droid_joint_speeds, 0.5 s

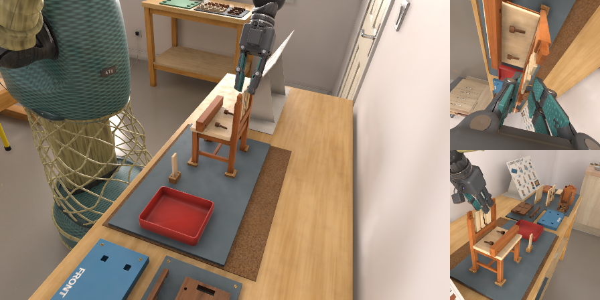R joints 135 1 54 89 -62 -90 -43, 729 66 271, 17 -50 -85, 95 32 0, 24. Torso joints 507. Camera 1107 -549 612, -45 65 -61, 78 62 8

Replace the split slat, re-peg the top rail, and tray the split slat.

[0.00, 0.00, 0.00, 0.00, 0.00, 0.00, 0.00, 0.95, 0.001]
